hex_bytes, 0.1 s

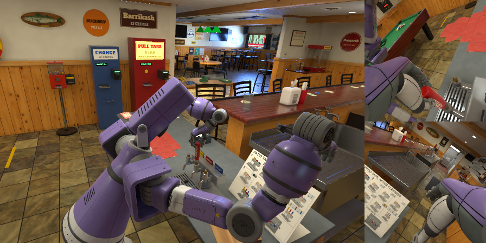R 428 359 566, 15 97 17, 79 -22 58, 96, tips 15 -12 123, 21 106 124, 4 106 125, -12 107 122. L 114 570 1057, 1 100 1, 99 -1 -17, 23, tips 17 -25 124, 25 -63 126, 6 -64 125, -10 -43 56. Base. Camera 881, 2 38 93, 100 -4 0

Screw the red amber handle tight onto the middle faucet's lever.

800800800800800800000800800800800800800800800800800800800800800800800800800BC48008008008027F47FF800800800800800800800800800
